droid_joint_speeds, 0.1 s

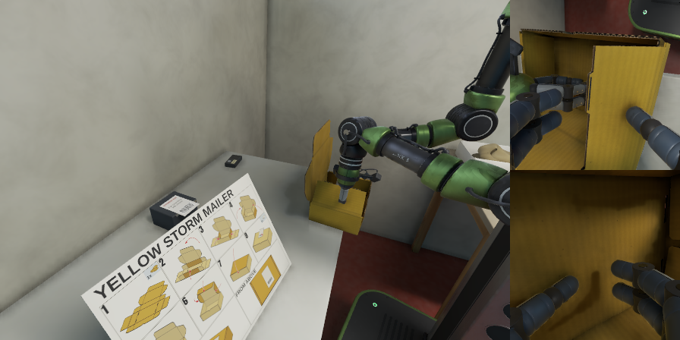R joints -23 -4 84 -10 -83 -74, 388 -36 29, -7 49 -87, -13 86 50, 30, tips 0 -24 145, 12 23 147, -12 23 146. L joints -20 -17 115 -6 -101 -62, 343 66 144, 9 -54 -83, -13 82 -55, 59, tips 0 38 146, 12 -38 146, -12 -38 147. Torso joints 789. Base. Camera 175 776 582, 54 -69 -48, -79 -61 0

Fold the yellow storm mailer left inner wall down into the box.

[0.00, 0.00, 0.00, 0.00, 0.00, 0.00, 0.60, 0.000, 0.000, 0.000, 0.000, 0.000, 0.000, 0.000, 0.000, 0.000, 0.56, -0.15, 0.16, -0.20, 0.03, -0.61, 0.53, 0.000, 0.000, 0.000, 0.000, 0.000, 0.000, 0.000, 0.000, 0.000, 0.000, 0.000, 0.000, 0.00]
